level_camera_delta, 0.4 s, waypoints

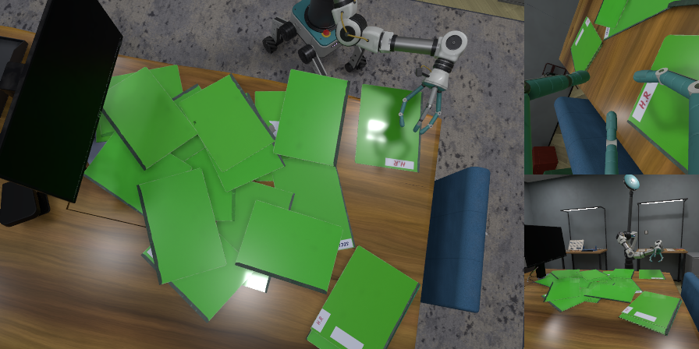R 528 1250 485, -35 45 -82, 18 89 41, 64, tips 0 -39 200, 33 20 199, -33 19 199. Base. Camera 1418, 1 97 25, 100 -1 0

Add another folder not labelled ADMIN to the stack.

R500500500500500500501t500500500i500500500m500500500 B390478576
